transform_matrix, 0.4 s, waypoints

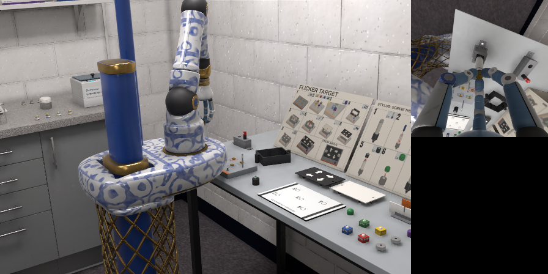R 318 298 160, -1 0 -100, 98 -20 0, 10, tips 0 -12 146, 10 6 147, -13 7 146. Base. Camera -712 -1475 712, 48 83 -29, 86 -52 -5
matrix: 0.204 0.979 -0.005 0.318 0.979 -0.204 -0.003 0.298 -0.004 -0.004 -1.000 0.160; gripper: 0.010; thumb: 0.000 -0.012 0.146; index: 0.010 0.006 0.147; middle: -0.013 0.007 0.146
base: 0.000 0.000 0.000

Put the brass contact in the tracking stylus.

matrix: 0.204 0.979 -0.005 0.318 0.979 -0.204 -0.003 0.299 -0.004 -0.004 -1.000 0.160; gripper: 0.016; thumb: 0.000 -0.015 0.146; index: 0.014 0.007 0.146; middle: -0.016 0.009 0.145
